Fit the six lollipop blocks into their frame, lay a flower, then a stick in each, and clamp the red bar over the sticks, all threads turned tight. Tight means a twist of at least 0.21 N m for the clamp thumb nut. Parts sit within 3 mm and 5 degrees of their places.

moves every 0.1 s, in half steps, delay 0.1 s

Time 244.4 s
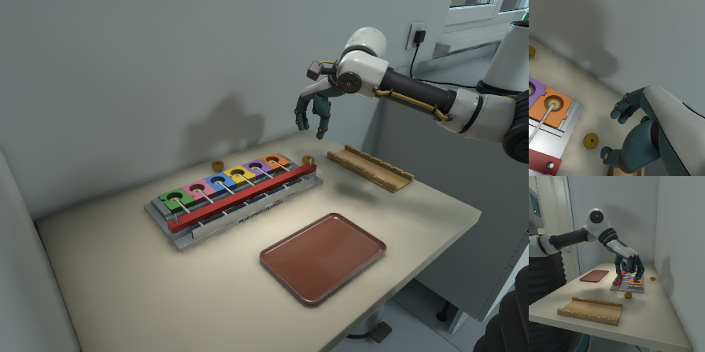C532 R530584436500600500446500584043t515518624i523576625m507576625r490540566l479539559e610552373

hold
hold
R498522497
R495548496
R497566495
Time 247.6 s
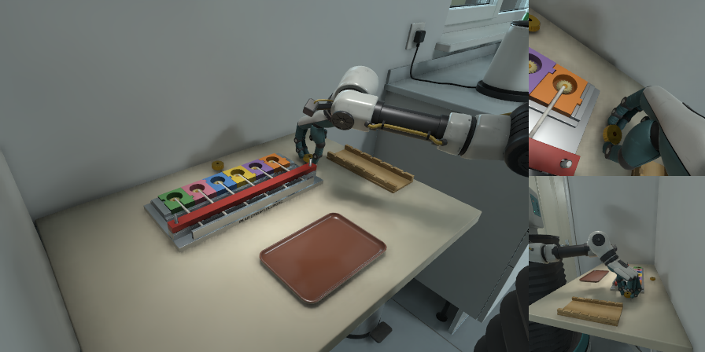C532 R530599436500600500446500584024t515526624i523564626m506565625r490540564l479539558e609555368

R499430491500476500500t501514497i499493498m500493498r500500497l501500498
R500438486500458500500t501515496i499492497m500492497r500500497l501501498
R499448481500440500500t501517495i499491497m499491496r500500497l501501498
R500464476500426500500t502520494i499490497m500490496r500500497l500500498
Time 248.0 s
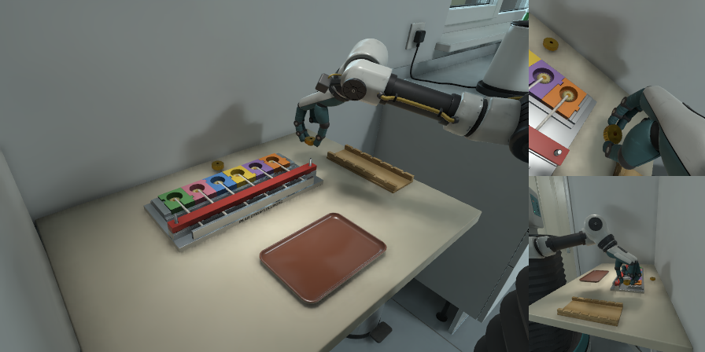C532 R529587433500600500425500566022t515526624i524563625m506564625r490540560l479540555e615551375

R498474472500418500500t502521494m500490496l500500498
R498484470500410500500r500501497l500500498
R497488468500406500500l500501498
R497492468498402501500
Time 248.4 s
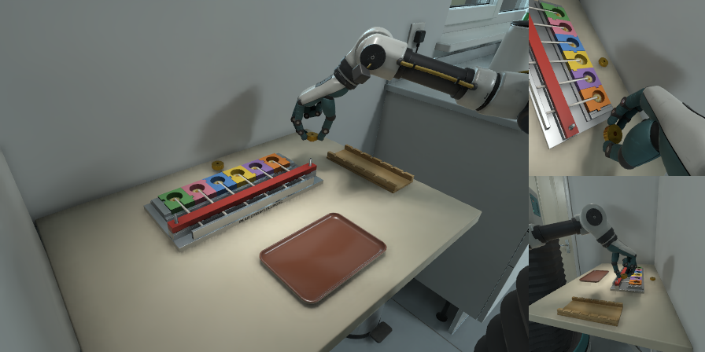C532 R529584428501600501401501510022t515527624i524563625m507564625r491541557l479540552e620544384

R496494469498400501500
R496494469498400501500r499501499l500501499
R496494466497398499500
R496494466499400498500
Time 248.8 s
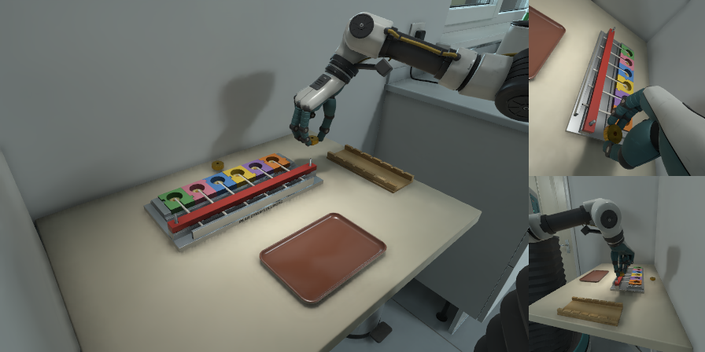C532 R529583422500600501418501443022t515527624i524563625m507564625r490542556l478541551e608539388

R496494466500404500500
R497494471498420501500
R501494477499440498500
R503496486499466498500
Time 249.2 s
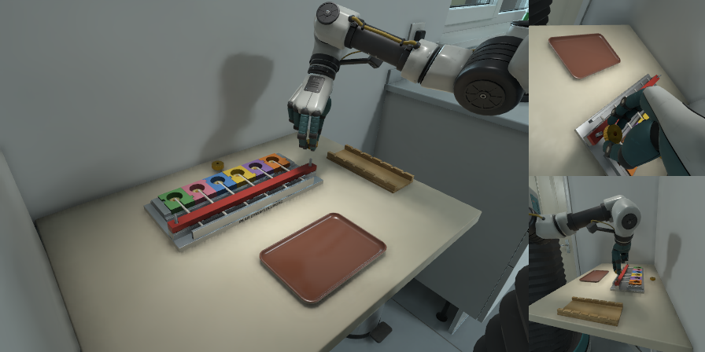C532 R528583416500600500462500407022t515527624i524563625m507564625r490542556l478542551e590536385

R502496492t501517495i498492498m499492497r500501499
Rt501515496i498493498
Rt501514496i498494498m500493497
R501498497r500501500
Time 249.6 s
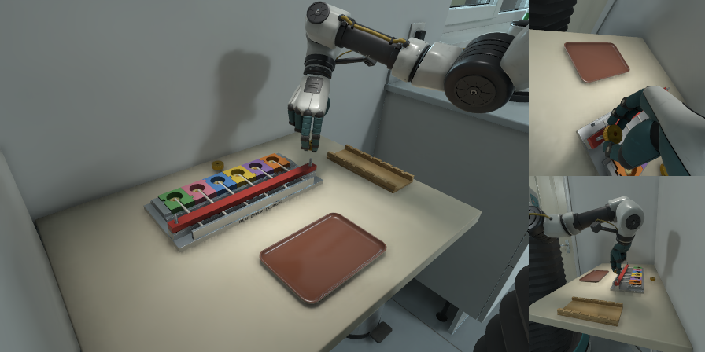C532 R528583416500600500467500405022t515526624i523563625m506564625r490543555l478542551e588535385

R502508496
R505518497502500499500
R505522497
R502518496
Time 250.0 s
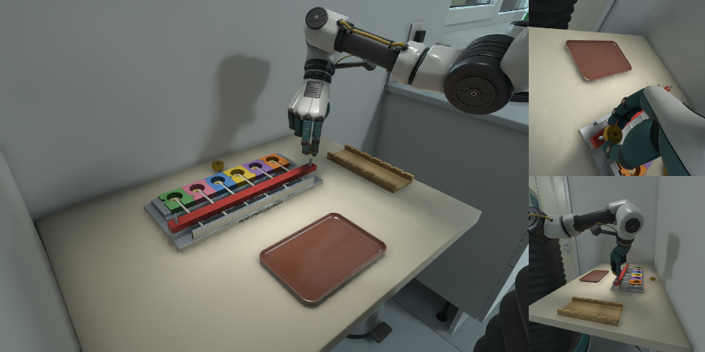C532 R528586416501600500467500405023t515526624i523563625m507564625r490543556l478542551e588536384

R502510496
R501504497501500502500
R499500496
R499500496
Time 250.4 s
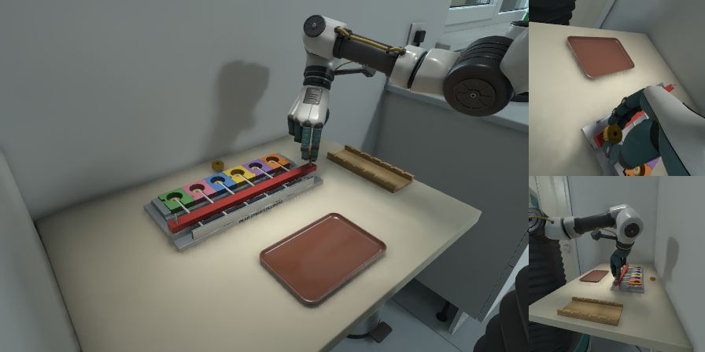C532 R528589415500600500467500405023t515526624i523563625m507564625r490543556l478542551e587536383

hold
R502498496
R503498498
R504498499
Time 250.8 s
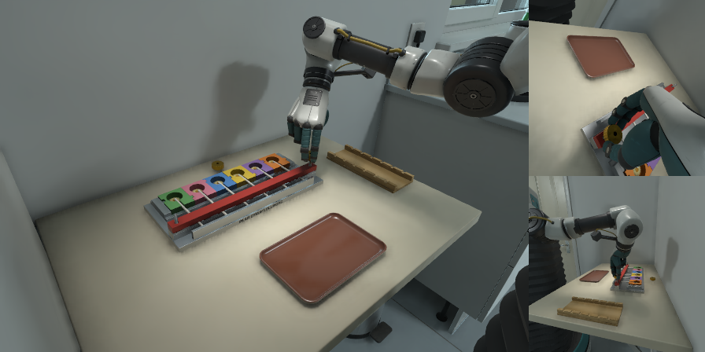C532 R528589415500600500467500405023t515526624i523563625m507564625r490543556l478542551e588537383

R501496502
R500496500
R501498497
Rt500516496i499491498m499492497
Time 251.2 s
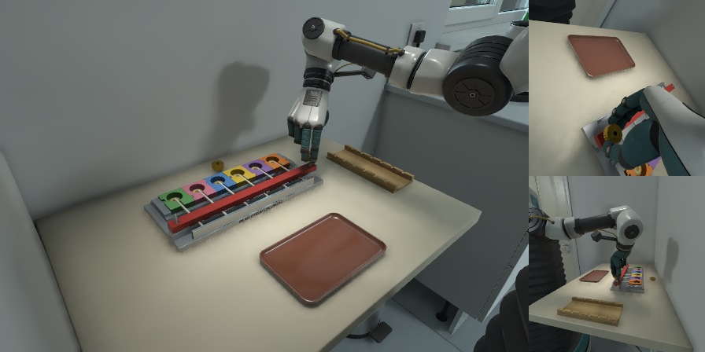C532 R528590416500600500467500405023t515527624i523564625m507565625r490543556l478542551e587536383

R501498497t500514497i499493498m499493498
hold
hold
Rm500492497
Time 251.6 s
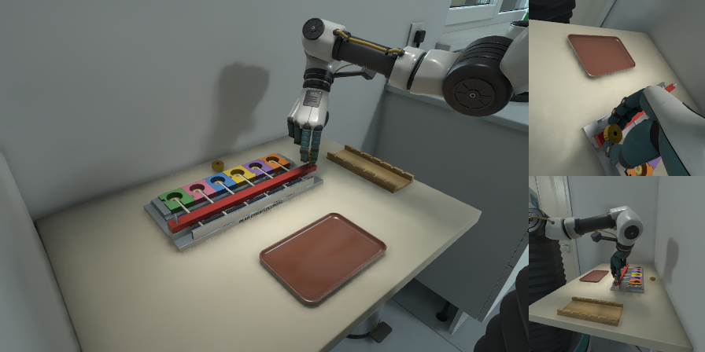C532 R528590416500600500467500405023t515527624i523564625m506565625r490543556l478542551e587536383

R501498497t500512497m500493498
R501502497t500509498i499495499m500495498
R502506499t500507498i500496499m500496498
R502506499t500506498i500497499
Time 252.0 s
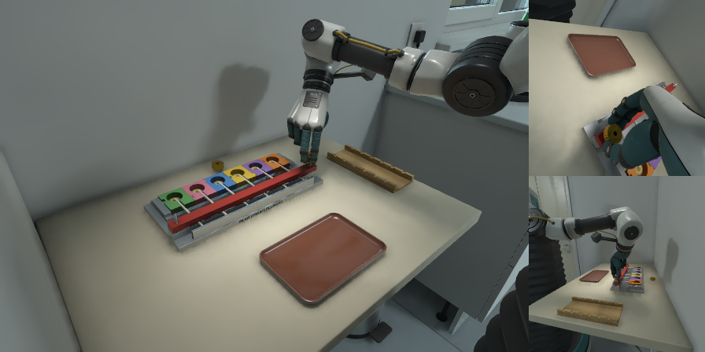C532 R528591416500600500467500405023t515527624i524564626m506565625r490543556l478542551e587536383

R500506500500504500500t499505499r500500501l500500501
R500504500500522500500
R500500500501546502500t499504499m500496499r500499502l501499502
R503500501503576501500
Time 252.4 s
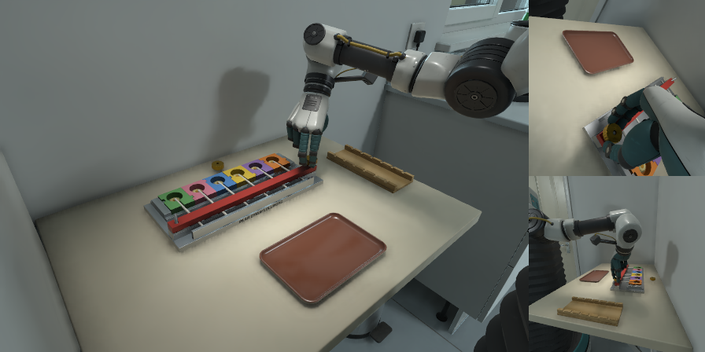C532 R528592416500600500453500412024t515526624i524565625m506565625r490543557l478541552e592539383

R503498501500598500500t500505499
R503498498498606501500
R502498499499604503500t501504499
R502498499501604502500i499495499
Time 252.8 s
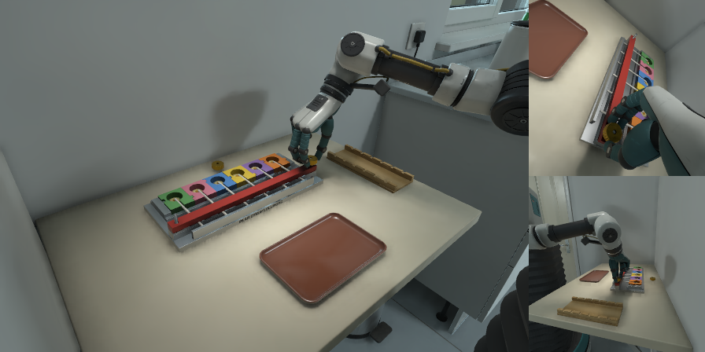C532 R528592416500600500407500462023t514527624i524565625m506565625r490542558l479541553e614546382

R501498497500602500500
R501498497500600500500
R501498497500602500500
R502498499503604501500
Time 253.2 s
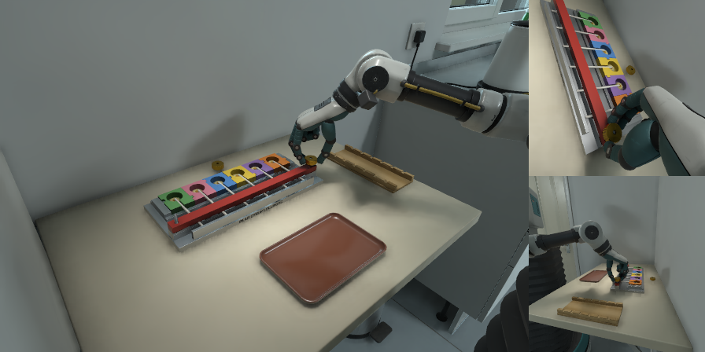C532 R528592416500600499405500532023t514526624i524564625m506565625r490542558l479541553e620554371

R502498499502612499500
R502498499502616499500
R500498500502616499500
R500498500502618499500
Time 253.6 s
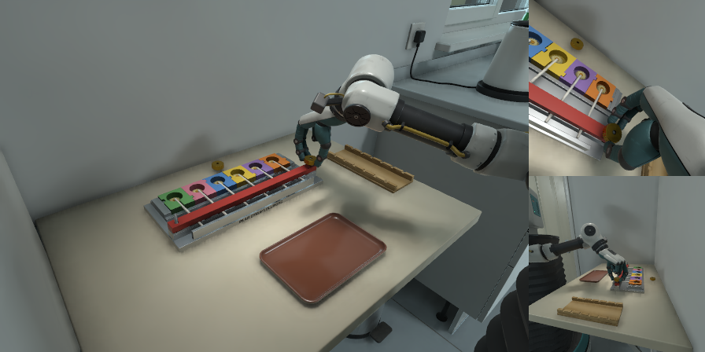C532 R528592416500600500457500590023t514526624i524564625m506564625r490542558l479541553e607561354

R502498499502618499500
R502498499501616497500t502505499r500500501
R502498499499618498500
R502496499500616500500t503504500i499498499m500499500l500500501
